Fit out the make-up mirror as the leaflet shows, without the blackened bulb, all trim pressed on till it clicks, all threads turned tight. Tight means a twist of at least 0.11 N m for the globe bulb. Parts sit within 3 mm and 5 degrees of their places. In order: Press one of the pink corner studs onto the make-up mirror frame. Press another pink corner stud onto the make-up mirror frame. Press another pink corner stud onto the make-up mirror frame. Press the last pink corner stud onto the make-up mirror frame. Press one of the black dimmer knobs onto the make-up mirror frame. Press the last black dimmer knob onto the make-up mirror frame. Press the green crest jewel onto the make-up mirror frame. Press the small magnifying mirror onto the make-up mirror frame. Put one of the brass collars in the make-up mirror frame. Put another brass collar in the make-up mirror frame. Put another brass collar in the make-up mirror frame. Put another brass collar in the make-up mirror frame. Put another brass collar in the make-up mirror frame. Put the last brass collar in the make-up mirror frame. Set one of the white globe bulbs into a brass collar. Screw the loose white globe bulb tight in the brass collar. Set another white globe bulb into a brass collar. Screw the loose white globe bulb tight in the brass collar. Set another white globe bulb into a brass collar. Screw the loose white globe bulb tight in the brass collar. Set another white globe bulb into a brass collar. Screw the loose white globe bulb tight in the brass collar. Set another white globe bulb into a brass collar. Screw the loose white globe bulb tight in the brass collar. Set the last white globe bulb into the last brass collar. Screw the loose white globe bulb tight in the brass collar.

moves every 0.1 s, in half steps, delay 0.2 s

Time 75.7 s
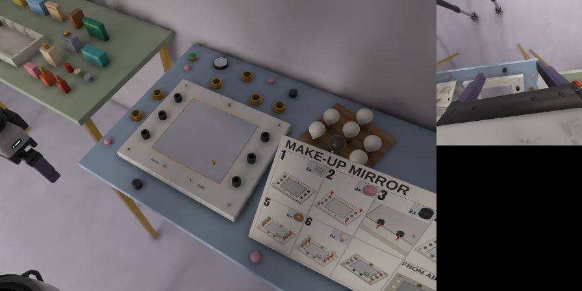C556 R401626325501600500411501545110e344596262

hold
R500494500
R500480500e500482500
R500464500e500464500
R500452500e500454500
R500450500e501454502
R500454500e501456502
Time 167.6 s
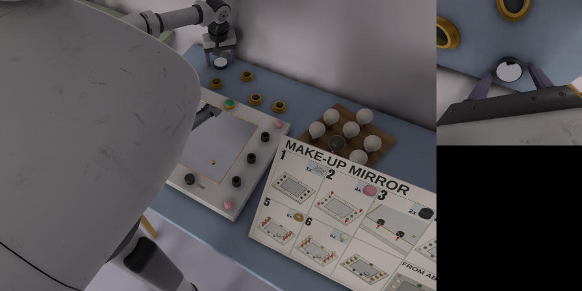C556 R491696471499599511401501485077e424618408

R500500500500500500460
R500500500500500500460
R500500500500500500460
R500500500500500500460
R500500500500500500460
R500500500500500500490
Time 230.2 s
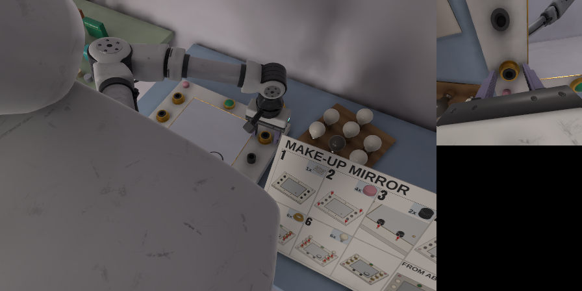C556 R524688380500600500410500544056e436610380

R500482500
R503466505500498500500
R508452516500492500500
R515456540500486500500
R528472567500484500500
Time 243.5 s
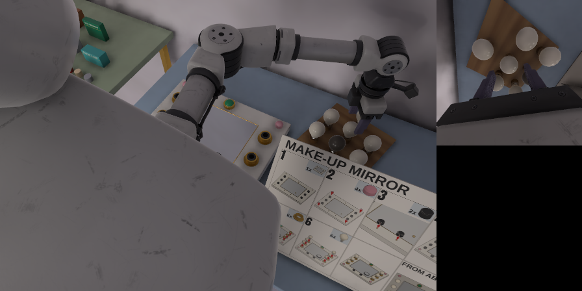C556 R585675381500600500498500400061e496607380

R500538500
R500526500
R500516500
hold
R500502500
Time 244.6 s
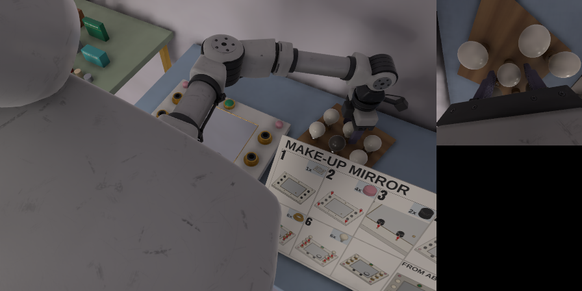C556 R585687381501600500498500400058e496613380

hold
hold
R500492500500500500496
R500480500
R500460500500486500500
R500440500498460501500
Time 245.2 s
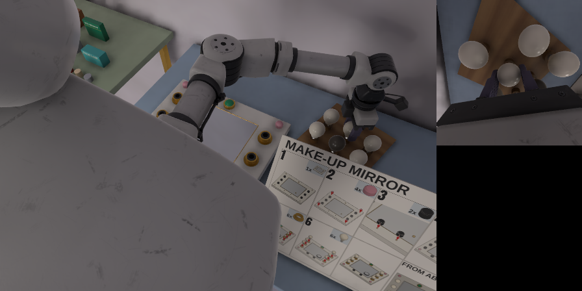C556 R585685381501600500498500400043e496612380

R494420501498440501500
R487406501500432500500
R462416507500432500500
R426446513500434500500
R398474519498434501500
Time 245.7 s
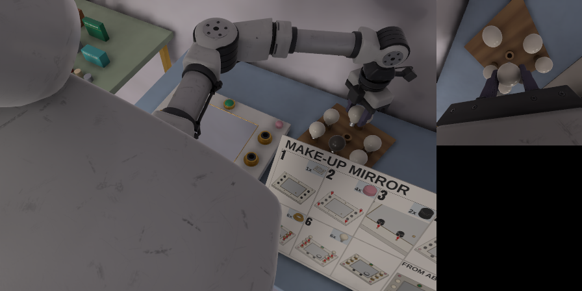C556 R583666382501600500541500409043e493603381

R388488521498432501500
R386494522498432501500
R388498521498432501500
R388500521498434501500
R386502522498434501500e393494487
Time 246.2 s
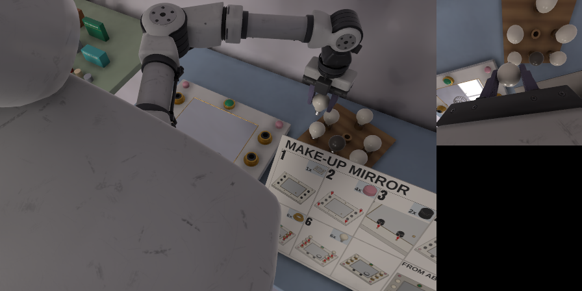C556 R556660386501600500586499449043e469596384

R386504522498432501500e391498481
R388504521500432500500
R388506521501434502500
R388508521499434503500
R388508521498432501500
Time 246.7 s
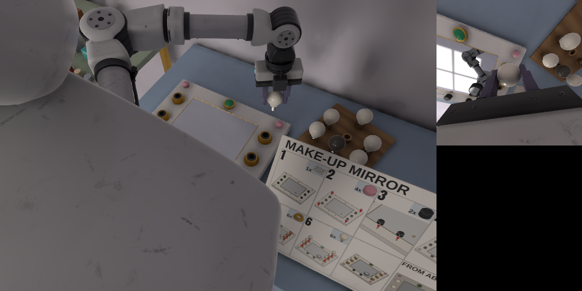C556 R523661392501600501599499514043e434593378

R388508521500432500500
R388508521500434500500
R390508519500434500500
R390510519498434501500
R388512521498434501500e430502437
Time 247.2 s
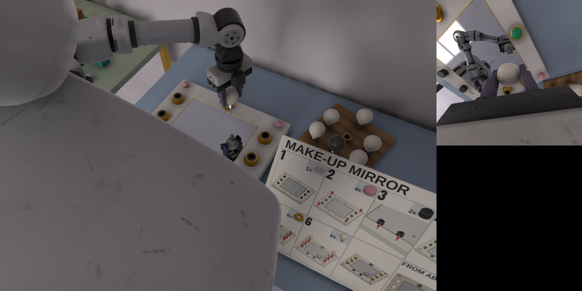C556 R494663397500600501572499569043e411591364

R388512521500434500500e436506436
R388512521500432500500
R392512520500432500500
R401514519500434500500
R415512515501438502500
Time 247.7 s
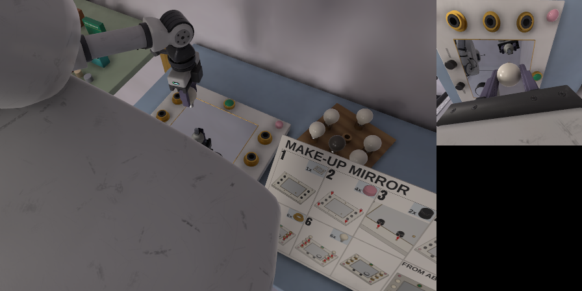C556 R464666402500600500518500598043e395592347

R434510511501446502500
R454506510500460500500
R471504506500476500500
R485502502500488500500
hold
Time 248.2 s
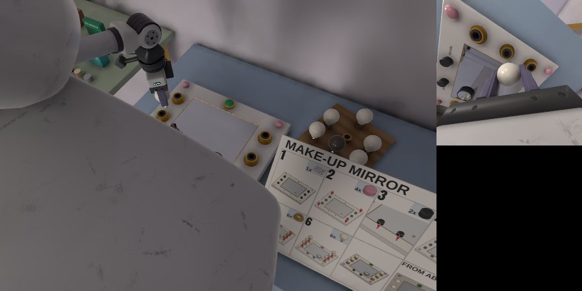C556 R449669405500600500476500597043e390592340

hold
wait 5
R496504498
R493508497
R490512495
R489516493
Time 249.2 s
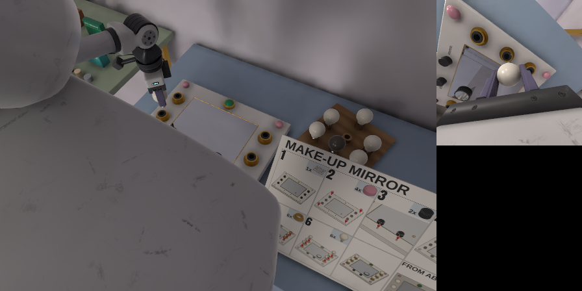C556 R447669405500600500474500597043e389592339

R491516494
R495514496
R496512498
R499508498
R500504500
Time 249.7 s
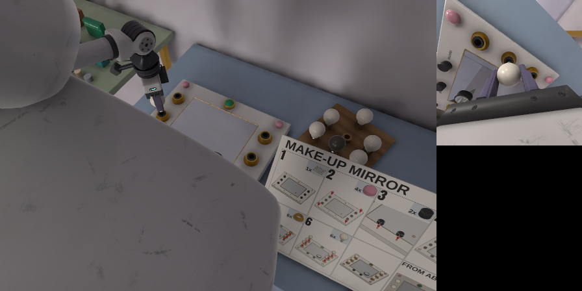C556 R445673404500600500474500597043e388594337

hold
hold
hold
R500502500
R500506500
R500508500
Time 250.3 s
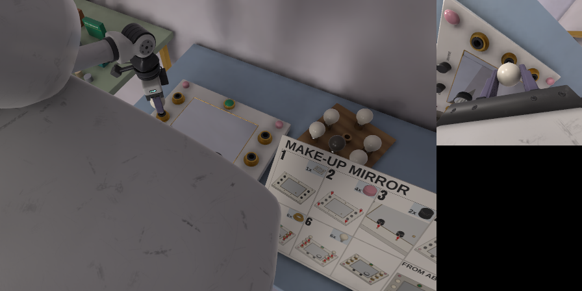C556 R445674404500600500474500597043e388594337

R500508500
R500508500
R500510500
R500510500
R500508500
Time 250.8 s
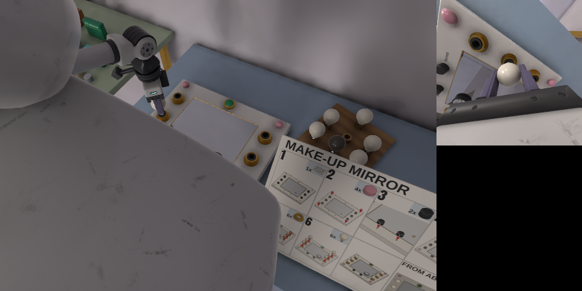C556 R445676404500600500474500597043e388595338

R500506500
hold
hold
R500502500500520500500
R500502500500544500500
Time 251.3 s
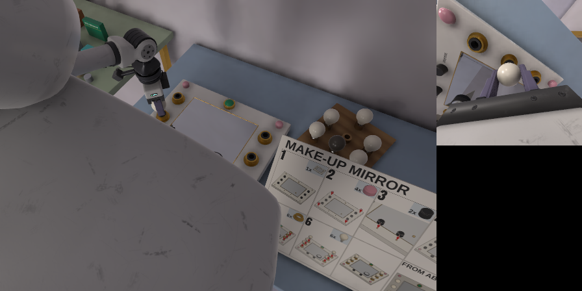C556 R445677404500600500474500597043e388596338

R500502500500574500500e496512498
R498502501501598502500
R498502501501612502500
R498502501500614500500
R498502501500614500500
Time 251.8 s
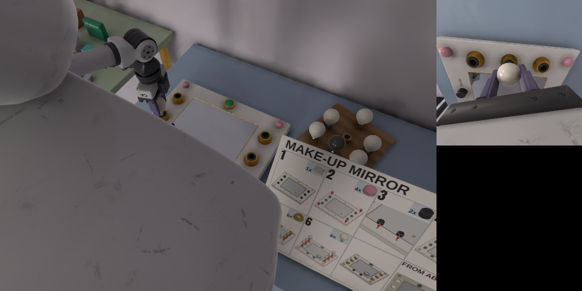C556 R445678403500600500533500594043e387597338

R499502503501614502500
R499502503501614502500
R499502503501614502500e501510502
R499502503499616503500
R501502502499616503500
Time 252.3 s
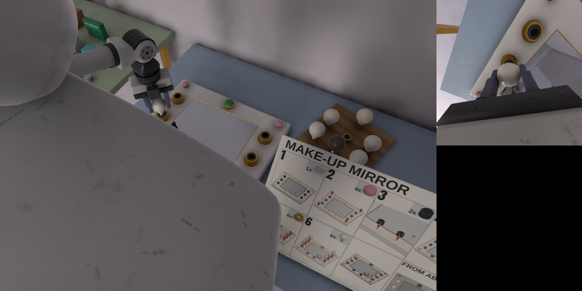C556 R445678403501600501598499519043e387597337

R502502503501614502500
R502502503500614500500
R502502503500614500500
R502502503501616502500
R504502502500616500500
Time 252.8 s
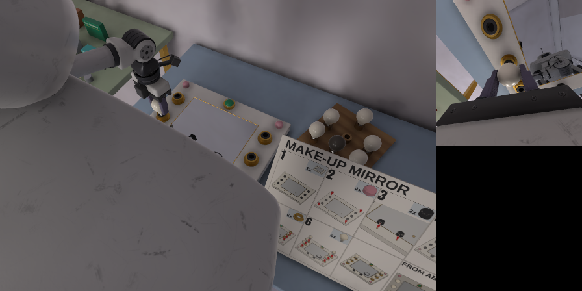C556 R445678403500600500558499418043e387598337

R504502502500614500500
R503502501500614500500e497512499
R503502501500614500500
R503502501500614500500
R504502500500616500500
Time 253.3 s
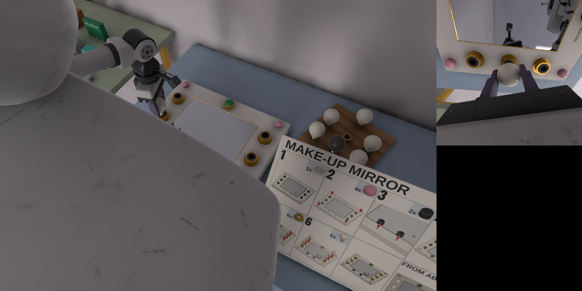C556 R445678404500600500468500405043e387599337

R504502500500616500500
R503502498500614500500
R502502499498614501500
R502502499499614503500e501506502
R502502499501604502500
